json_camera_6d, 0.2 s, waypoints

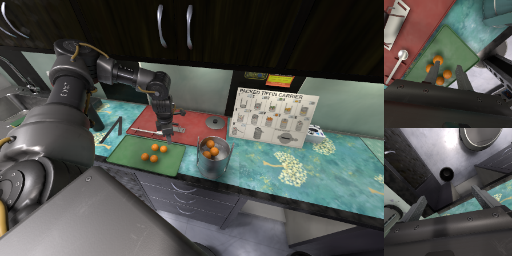R 605 312 151, 0 72 70, -84 -38 39, 110. L -117 53 697, 0 72 69, 26 67 -70, 39. Base. Head 33 44. Camera 657, 0 -72 -69
{"right": {"position": [0.605, 0.312, 0.151], "rotation": [-0.540, 0.585, -0.606, -0.842, -0.376, 0.388], "gripper": 0.110}, "left": {"position": [-0.117, 0.053, 0.697], "rotation": [0.965, -0.178, 0.193, 0.263, 0.666, -0.698], "gripper": 0.039}, "base": [0.000, 0.000, 0.000], "head": [0.570, 0.768]}

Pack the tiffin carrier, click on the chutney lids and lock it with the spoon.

{"right": {"position": [0.606, 0.313, 0.151], "rotation": [-0.540, 0.585, -0.605, -0.842, -0.375, 0.388], "gripper": 0.110}, "left": {"position": [-0.150, 0.070, 0.731], "rotation": [0.960, -0.192, 0.203, 0.279, 0.669, -0.689], "gripper": 0.039}, "base": [0.000, 0.000, 0.000], "head": [0.570, 0.768]}
